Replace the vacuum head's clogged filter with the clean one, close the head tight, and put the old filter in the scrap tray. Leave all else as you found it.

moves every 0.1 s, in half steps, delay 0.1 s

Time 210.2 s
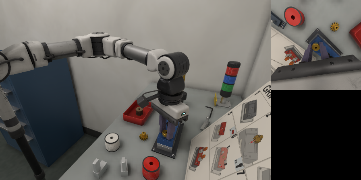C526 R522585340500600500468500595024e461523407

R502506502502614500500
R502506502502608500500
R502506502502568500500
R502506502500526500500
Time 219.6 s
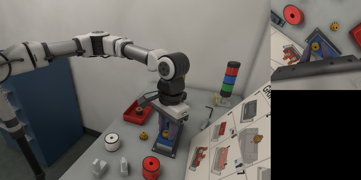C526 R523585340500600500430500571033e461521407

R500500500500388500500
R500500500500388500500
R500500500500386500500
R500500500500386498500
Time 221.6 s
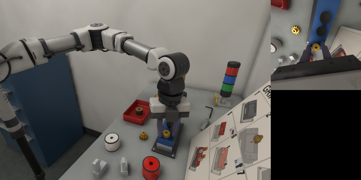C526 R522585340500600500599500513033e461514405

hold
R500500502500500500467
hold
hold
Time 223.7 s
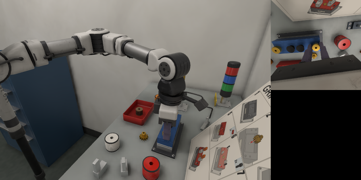C526 R523585340501600500460500408024e462519406

R495500505502614502500
R497500505502612502500e497510504
R497500505502612500500
R499500506502612500500
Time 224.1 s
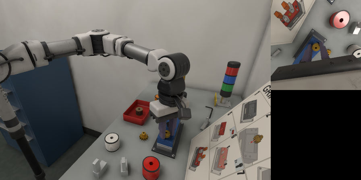C526 R523585340501600500402500479024e461521406

R499500506502612500500
R499500506502612500500
R501500506502614500500
R501500506502614500500
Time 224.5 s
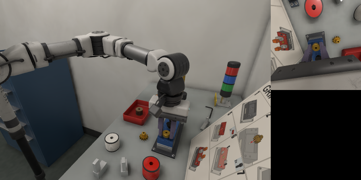C526 R522585340500600499419501558024e461522407

R501500506502612500500
R503500505502612500500e502508498
R503500505502612500500
R504500503502612500500
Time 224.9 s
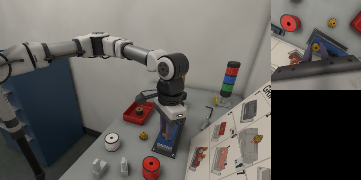C526 R522585340500600499479500598024e461523407

R504500503500606500500
R504500503500568498500
hold
hold
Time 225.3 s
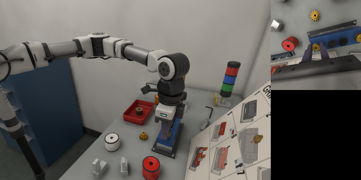C526 R522585340500600500548500588024e461523407

hold
R502500500500500498514
R502500500500500498508
hold
hold
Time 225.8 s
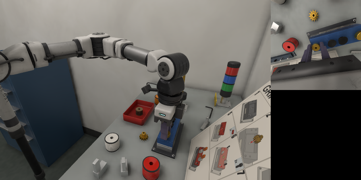C526 R522585340500600500549500587034e461523407

R500500500500474500500
R500500500500430500500
R500500500500398500500
R500500500500388500500
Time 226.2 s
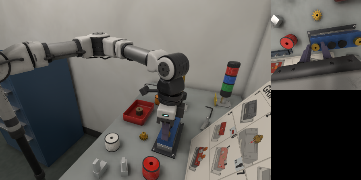C526 R522585341500600500527500596032e461523407

R500500500500388500500
R500500500500388500500e500502500
R500500500500386500500
R500500500500386500500
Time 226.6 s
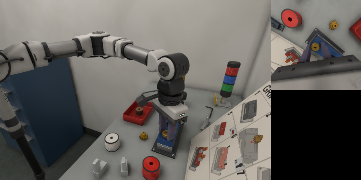C526 R522585340500600500447500585032e461522407

R500498500500388500500
R500500500500388500500
R500500500500386500500
R500500500500386498500
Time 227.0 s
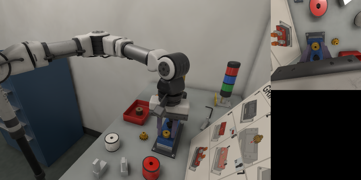C526 R522585341500600500401500517032e461521407

R500500500500388498500
R500500500500388500500
R500500500500386500500
R500500500500386500500e500500500
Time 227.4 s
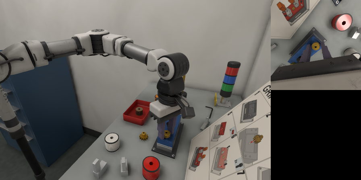C526 R522585340500600500421500438032e461520406

R500500500500388500500
R500500500500388500500
R500500500500388498500
R500500500500388498500
